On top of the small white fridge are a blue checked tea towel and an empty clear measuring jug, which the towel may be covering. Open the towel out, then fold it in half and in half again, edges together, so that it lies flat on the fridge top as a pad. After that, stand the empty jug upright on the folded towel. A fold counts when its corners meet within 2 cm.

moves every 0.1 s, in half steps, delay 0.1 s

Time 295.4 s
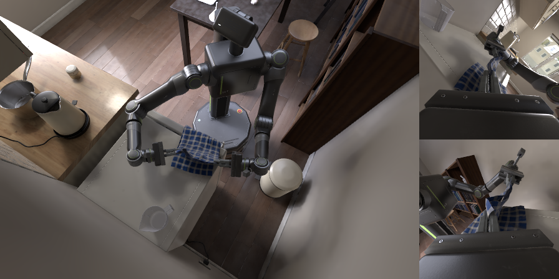C567 R471747344597511523520523405003e408752403 L510746328402514513503441580003e579763389

R516476529479474503500 L512478524
R517476535477480507500 L514476528498500502500
R518474539472484508500 L515476533500502502500
R520474543472486508500 L519476537501504504500
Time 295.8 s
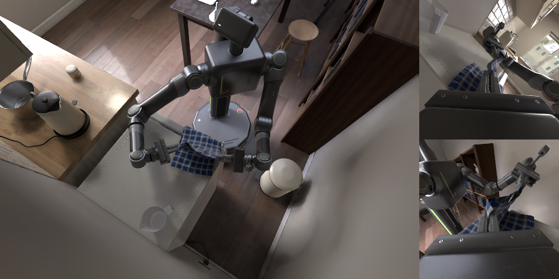C567 R475742351590520539539506408003e409750398 L512741334402513513503443582003e579767391

R523476548474486508500 L520478540501508506500
R524478552483478505500 L520480542502516510500
R524478552491470503500 L522482544504522515500
R526482553497468504500 L522488544504518513500
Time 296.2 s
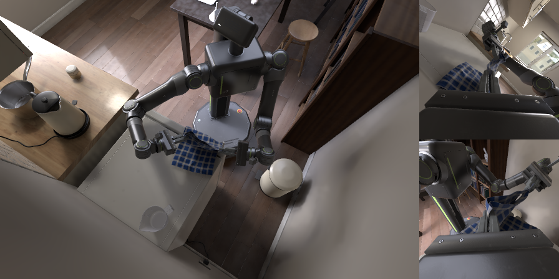C567 R479738360583531546550494413003e407744399 L516737341402508520512442581003e580770392

R528488557501470504500 L521490546503514509500
R527498561502478502500 L523500550501508504500
R525512561500490500500 L521516548
R515532545500500500500 L515534533
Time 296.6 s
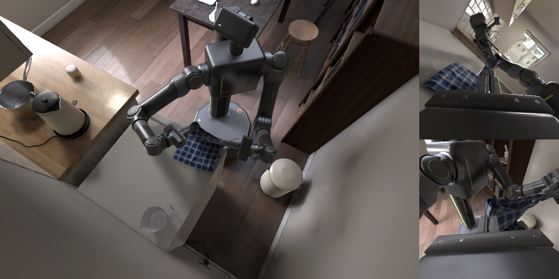C567 R485736371571533562567495425003e411749394 L520735351405501530524441578003e580775396

R503544519500508498500 L506546511
R487540482503516496500 L491542480500498498500
R474530456507522497500 L480532457499494496500
R472524447511524496500 L479524450497490493500
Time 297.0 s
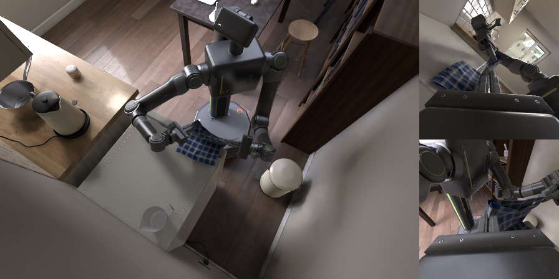C567 R485744374577531556560495420003e406748403 L520744352404501529523441578003e579778399

R473522451515526494500 L480520457497488491500
R473522455519526495500 L481520463497490493500
R472522457523526495500 L483520467499494496500
R476522460525524498500 L485522469502498498500
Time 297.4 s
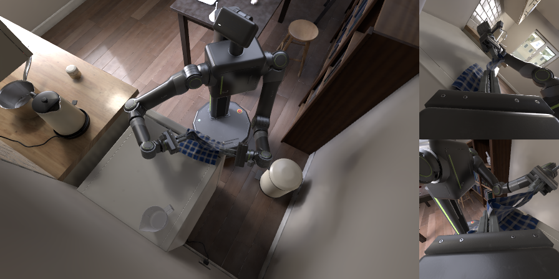C567 R479749362587521544544504410003e406751406 L515750342403506523515442580003e579774396

R477522464524522502500 L486520474507498497500
R483518469523522508500 L489516480509496493500
R486512476522522512500 L492512485511494492500
R487510478521524511500 L494510487514494490500
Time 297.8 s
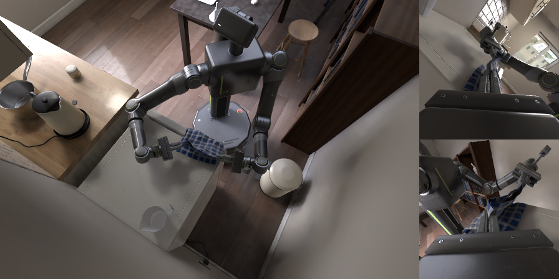C567 R474754354593516532528522406003e405752408 L512754336403509521511437577003e579771394

R487512478519526511500 L492510487514494490500
R486512476518526513500 L492512485512494490500
R486512474516526513500 L492514485510492489500
R486514474517528511500 L492514485508492489500
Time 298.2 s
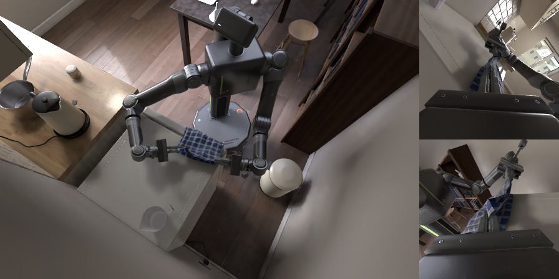C567 R472757349596521518510536407003e403748411 L510757333403513519504430571003e578769392

R488514474515528510500 L492514485507494491500
R488510476513524510500 L494514487505494491500
R489508478511520508500 L496514487505494493500
R493508483507514505500 L497508491505496495500
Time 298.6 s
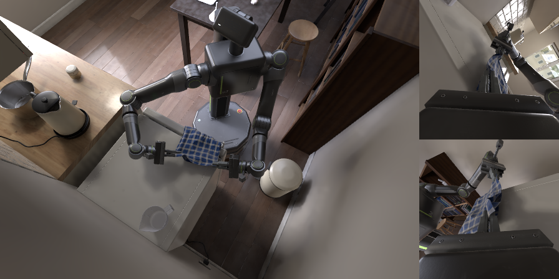C567 R469760343596527501488546412003e401743414 L508760329403520514495426567003e578766391

R496504489506508503500 L499504496
L500502498500498498500
R500498502500502502500 L502498502
hold
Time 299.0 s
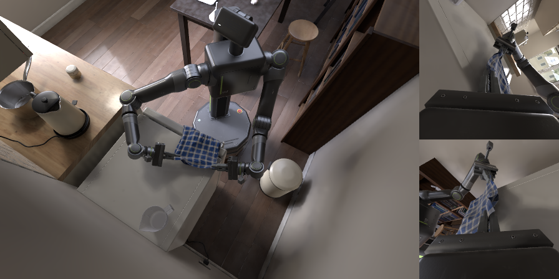C567 R467761339596529496481550416003e401743414 L507762327403522513492424565003e577765390

hold
hold
R502488502495496495500 L502488500494500501500
R502478502489494490500 L502474500488500502500
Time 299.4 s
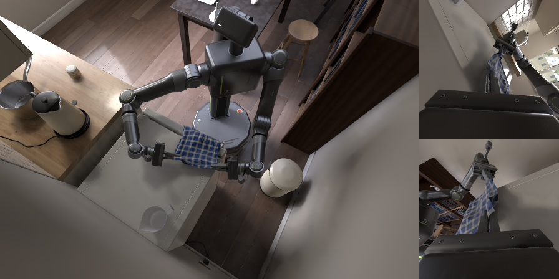C567 R467761339595529495481549415003e401743414 L507762327403522513492425565003e577765390

R504466501484490487500 L504460499481498503500
R504454501480486487500 L503448496475496504500
R504442499478484488500 L503436494471498506500
R505434497479482493500 L503424494470498508500
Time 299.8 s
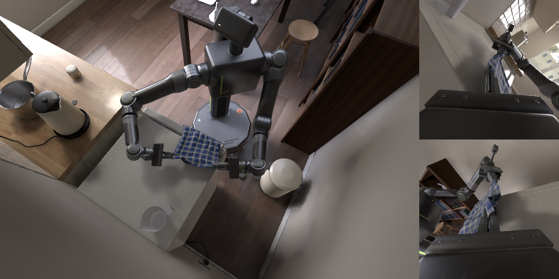C567 R468755339598521500491541409003e402745412 L508754326403521508492434575003e577764390

R505426495480486497500 L503418492470498510500
R505422493484492502500 L502416490470500510500
R503420492481496503500 L502414490472500510500
R501420492477498505500 L502416490472498510500
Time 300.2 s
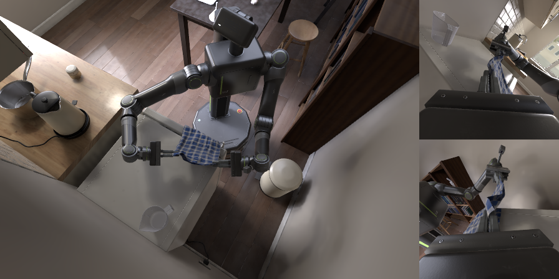C567 R469739337598519507501527404003e404741405 L508737324401517503495452588003e579758387

R502420490475500506500 L500416488470496508500
R502420488473500506500 L500416488470494508500
R502420488471500502500 L500418488470490508500
R500420486473502494500 L500420488472488508500
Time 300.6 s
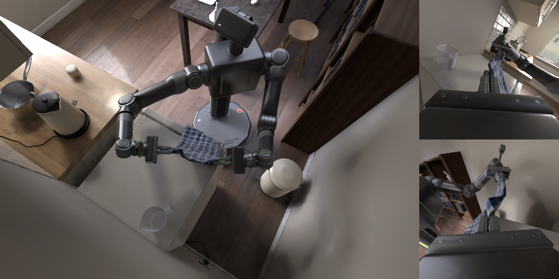C567 R469722334597524504502508400003e405733400 L508718320401511498495472596003e580749383

R500424486476500486500 L500420488472490508500
R498426488477498480500 L498422486472492508500
R498424486479498481500 L498422484474492508500
R498422486482500483500 L498420484474490508500
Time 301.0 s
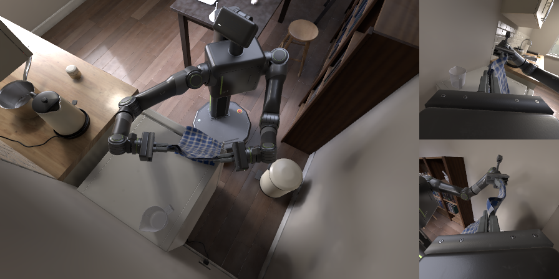C567 R468703330599514500502487401003e409730393 L507699316401503488488495599003e581737380

R500420484490504488500 L498418484478488509500
R501418482495508491500 L498416484481484507500
R499418482497510495500 L498416484483482507500
R497420479496512497500 L497420481485480508500
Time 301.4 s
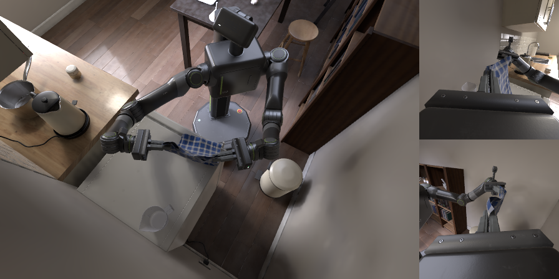C567 R467685325600506496497480402003e414726384 L506681311403495478478510597003e581725378

R498422475496512497500 L495420477489478508500
R498422473494510499500 L494420475490476511500
R498426473490510500500 L494426475492476515500
R498432473488512500500 L494434475493476519500
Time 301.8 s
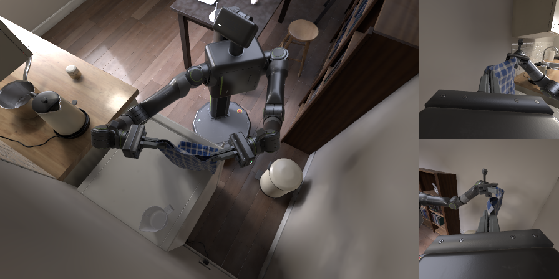C567 R466670320599505489490478403003e421720376 L505665306407487465464516592003e579717379

R496442473490510500500 L494440475495476517500
R496450475492508501500 L495448479496478512500
R498462484494506499500 L496462485499484506500
R499476492 L499476492499490504500
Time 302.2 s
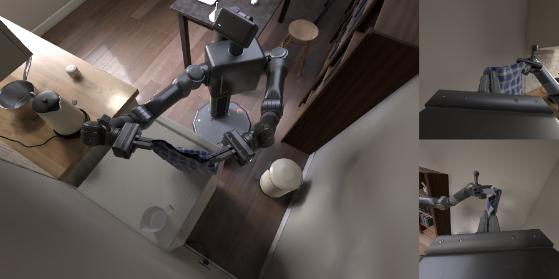C567 R465656312598504481483470406003e431707368 L503651299417475450446514583003e574705381

R500488498
hold
L503500507
hold
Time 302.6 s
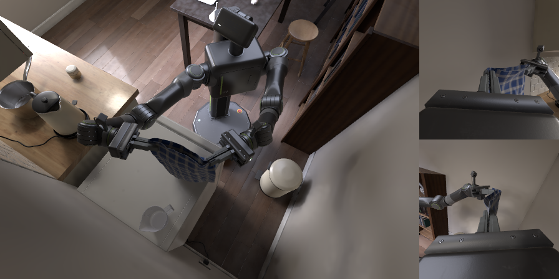C567 R465654311598503480482469406003e433705368 L502649297419474447443513581003e573704382

L503498509
hold
hold
L505500509
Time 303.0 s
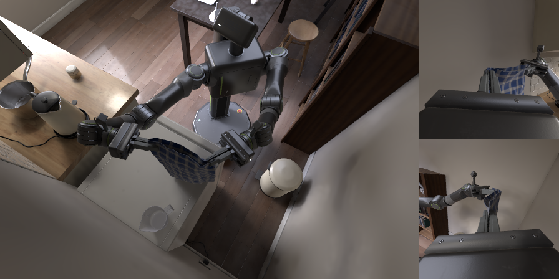C567 R465654311598503480482469406003e433705368 L502649297419474447443513581003e573703382

L504500511
hold
hold
hold
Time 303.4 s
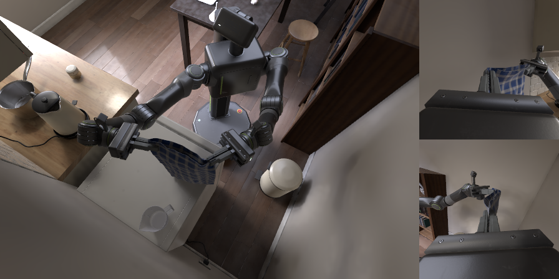C567 R465654311598503480482470406003e433705368 L502649297419474447443513581003e574704382

hold
hold
hold
hold
R503492505 L503492509
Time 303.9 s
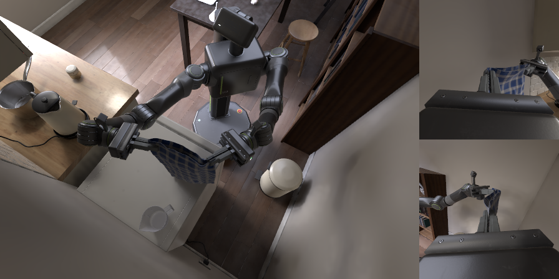C567 R465654311598503480482470406003e433705368 L502649297419474447443513581003e574704382

R503482505e505480497 L503482509e498482502
R503470505e502470498 L505470509e498472500
R501460504e502460498 L505462509e498462500
R501452504e507450497 L503454507e495450503
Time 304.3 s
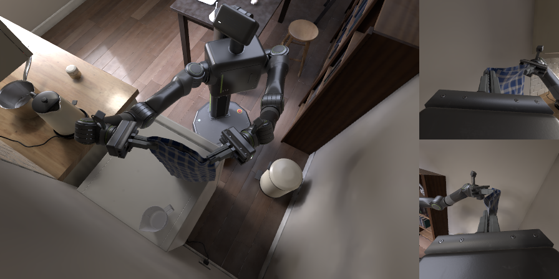C567 R465648311598503480482469406003e433699368 L502643298419474447443513581003e574699382

R503442505e511440496 L503444507e495436505
R503446505e511444496 L503446507e495440505
R503454507e507454497 L505454509e498452502
R503458505e505458497 L503458509e498458502
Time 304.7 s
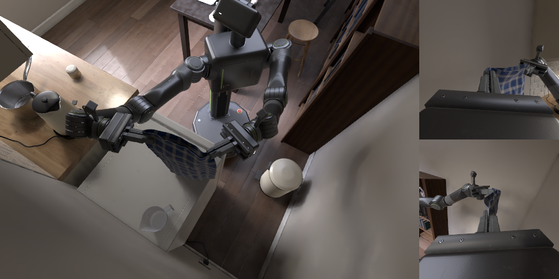C567 R465637311598503480482469406003e434687367 L502632298419474447443513581003e573687382

R501458504e505458497 L503458507e498458502
R503458505e505458497 L503458507e498456502
R503458505e504458499 L503458509e498458502
R503456505e505456497 L503456509e498456502
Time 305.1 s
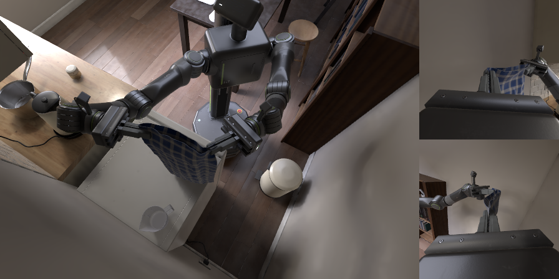C567 R465628311598503480482469406003e434680367 L502624297419474447443513581003e573680382

R503456507e505454497 L503456509e498454502
R503456507e505456497 L505458509e498456502
R501460504e505458497 L505460509e498460500
R503460505e505458497 L505460509e498460500
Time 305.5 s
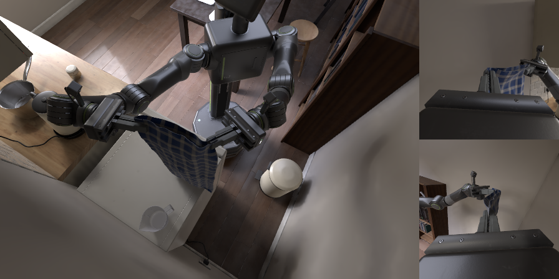C567 R465618311598503480482469406003e434668367 L502613297419474447443513581003e574668382

R503460505e502460498 L503462509e498460502
R503466507e498468500 L503468509e498470498
R501480506e498480500 L503480509e498482498
R501492504 L503492509
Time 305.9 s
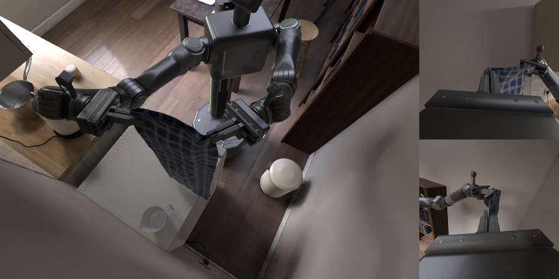C567 R465611311598504480482469406003e433663368 L502607298419474447443513581003e574662382

hold
hold
hold
hold
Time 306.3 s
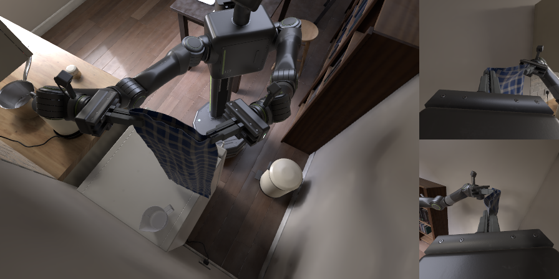C567 R465611311598503480482470406003e433662368 L502607297419474447443513581003e574662382

R503496507
hold
hold
hold
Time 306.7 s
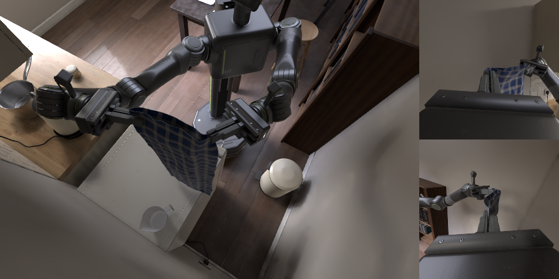C567 R465611311598503480482469406003e433662368 L502606297419474447443513581003e574662382

hold
hold
hold
hold
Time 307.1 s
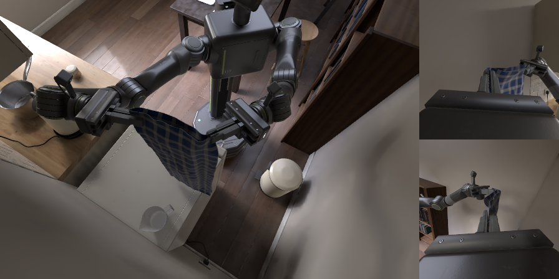C567 R465611311598503480482470406003e433662368 L502606297419474447443513581003e574662382

hold
hold
hold
hold
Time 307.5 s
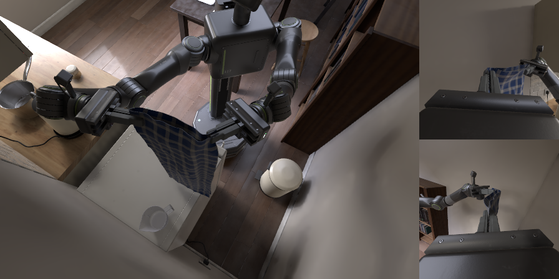C567 R465611311598503480482470406003e433662368 L502606297419474447443513581003e574662382

hold
hold
hold
hold
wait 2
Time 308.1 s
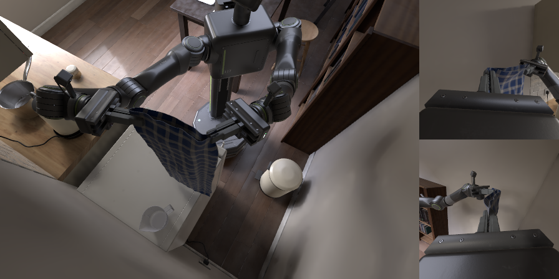C567 R465611311598503480482470406003e433662368 L502606297419474447443513581003e574662382

hold
hold
hold
R500508510496502501500 L504508515502502498500
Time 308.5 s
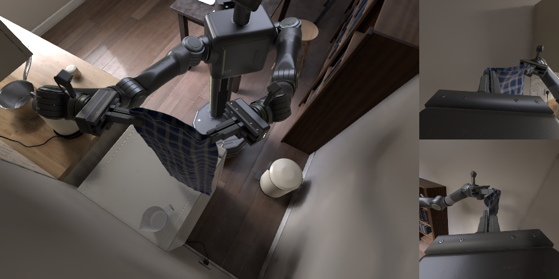C567 R465611311598503480482469406003e433662368 L502606297419474447443513581003e574662382

R500518516491502503500 L505518521503504494500
R496524524489500504500 L503526531504510490500
R495528532487500504500 L506530541504514488500
R500524540490500502500 L509526546504516488500
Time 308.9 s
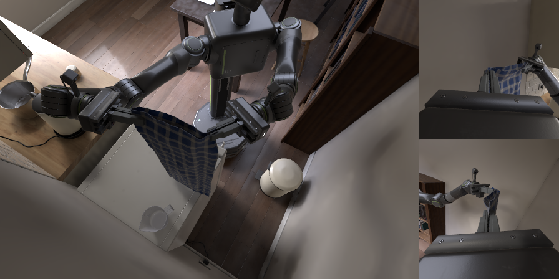C567 R464617315598504479482462409003e426669372 L503612302414481452449514585003e576668380

R505518545494500501500 L508518550501518492500
R509516548496498501500 L510514552499520494500
R511516548498496502500 L514516553499522494500
R515514549501492504500 L516516553499522496500
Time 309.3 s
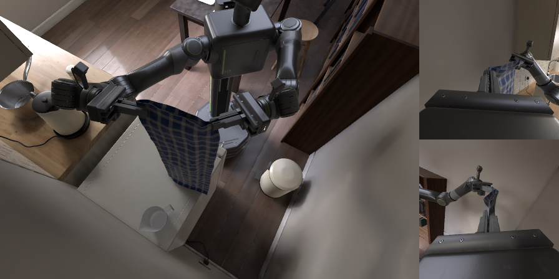C567 R465620323598505480483459410003e418673380 L504616311408486463461516591003e578673379

R515514549501488504500 L516514551499522496500
R515514549501486506500 L516514551499522496500
R516516551503482509500 L516516553499524496500
R516520553503480509500 L516520553497524495500
